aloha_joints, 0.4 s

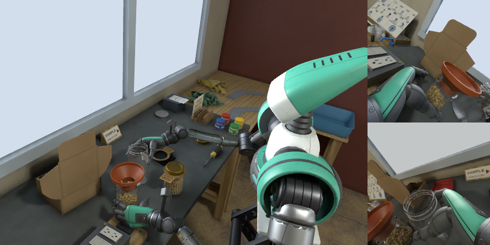R joints 17 32 -18 101 55 -39 50, 568 -121 116, 22 84 -50, 97 -25 0, 90, tips 22 -8 124, 20 98 125, 3 97 126, -13 94 121, -27 91 108. L joints 3 37 -28 115 -2 -27 113, 509 94 89, 47 -80 -37, -86 -51 1, 96, tips 15 12 123, 21 -106 124, 4 -106 125, -13 -107 122, -28 -104 102. Torso joints 318. Base. Camera 232 819 862, 15 -86 -49, -97 -23 11
[0.052, 0.642, -0.486, 2.004, -0.043, -0.473, 1.973, 1.00, 0.015, 0.012, 0.123, 0.021, -0.106, 0.124, 0.004, -0.106, 0.125, -0.013, -0.107, 0.122, -0.028, -0.104, 0.102, 0.300, 0.558, -0.315, 1.756, 0.958, -0.673, 0.876, 0.94, 0.022, -0.008, 0.124, 0.020, 0.098, 0.125, 0.003, 0.097, 0.126, -0.013, 0.094, 0.121, -0.027, 0.091, 0.108, 0.318, 0.000, 0.000, 0.000]

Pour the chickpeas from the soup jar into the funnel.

[0.052, 0.642, -0.486, 2.005, -0.043, -0.473, 1.973, 1.00, 0.015, 0.012, 0.123, 0.021, -0.106, 0.124, 0.004, -0.106, 0.125, -0.013, -0.107, 0.122, -0.028, -0.104, 0.102, 0.280, 0.611, -0.276, 1.788, 1.020, -0.690, 0.863, 1.00, 0.015, -0.031, 0.111, 0.020, 0.115, 0.119, 0.004, 0.115, 0.120, -0.012, 0.115, 0.116, -0.027, 0.110, 0.098, 0.318, 0.000, 0.000, 0.000]
